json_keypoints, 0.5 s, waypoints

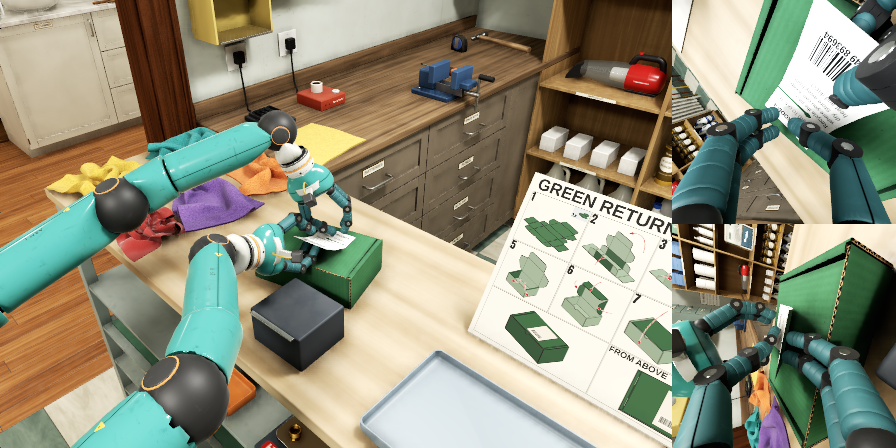R 703 225 965, 85 35 -40, -25 -39 -89, 15, tips 0 -24 146, 12 11 146, -12 5 145. L 781 262 956, 39 -19 -90, -80 40 -44, 8, tips 0 13 144, 12 -13 146, -12 -12 147. Base. Camera 377 -540 1555, 38 75 -55, 89 -46 -2
{"right": {"points": [601.7, 182.6, 1012.3, 707.8, 231.9, 980.2, 699.1, 218.3, 949.4], "thumb": [0.0, -24.2, 145.6], "index": [11.5, 10.6, 145.8], "middle": [-11.5, 4.7, 145.4]}, "left": {"points": [734.2, 285.0, 1063.5, 770.2, 267.5, 949.5, 792.8, 256.2, 961.8], "thumb": [0.0, 12.5, 144.5], "index": [11.5, -13.1, 146.5], "middle": [-11.5, -12.4, 146.6]}, "base": [0.0, 0.0, 0.000]}

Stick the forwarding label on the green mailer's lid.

{"right": {"points": [584.9, 170.6, 1012.0, 690.9, 220.3, 979.9, 682.1, 206.0, 948.6], "thumb": [0.0, -25.6, 145.6], "index": [11.5, 11.5, 146.2], "middle": [-11.5, 3.9, 145.7]}, "left": {"points": [735.9, 285.4, 1053.3, 763.0, 271.7, 934.9, 800.6, 253.0, 954.8], "thumb": [0.0, 30.0, 149.5], "index": [11.5, -13.4, 146.6], "middle": [-11.5, -13.5, 146.7]}, "base": [0.6, -0.2, 0.000]}
